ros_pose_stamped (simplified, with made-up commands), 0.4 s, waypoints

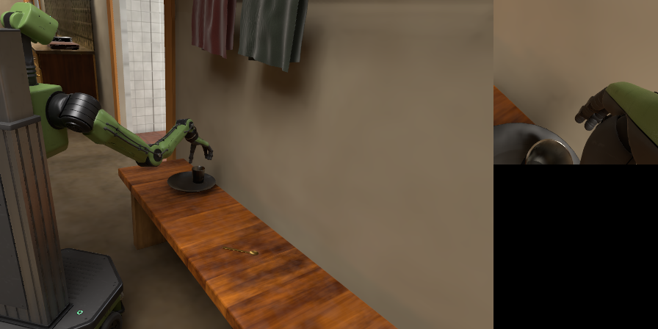R 682 -370 143, 1 1 -100, 84 -54 0, 91, tips 15 -7 125, 21 100 125, 3 99 125, -13 100 122. Camera -913 -887 796, 92 15 -37, 19 -98 7
pose: {position: {x: 0.6824, y: -0.3702, z: 0.1430}, orientation: {x: -0.879, y: -0.477, z: -0.007, w: 0.004}}
gripper: {position: 0.0911}
thumb: {thumb_x: 0.0147, thumb_y: -0.0066, thumb_z: 0.1245}
index: {index_x: 0.0206, index_y: 0.1001, index_z: 0.1252}
middle: {middle_x: 0.0035, middle_y: 0.0989, middle_z: 0.1254}
ring: {ring_x: -0.0125, ring_y: 0.1002, ring_z: 0.1217}

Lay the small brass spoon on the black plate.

pose: {position: {x: 0.6824, y: -0.3701, z: 0.1429}, orientation: {x: -0.879, y: -0.478, z: -0.007, w: 0.004}}
gripper: {position: 0.0720}
thumb: {thumb_x: 0.0157, thumb_y: -0.0123, thumb_z: 0.1234}
index: {index_x: 0.0156, index_y: 0.1057, index_z: 0.1242}
middle: {middle_x: 0.0062, middle_y: 0.0443, middle_z: 0.0786}
ring: {ring_x: -0.0104, ring_y: 0.0404, ring_z: 0.0707}
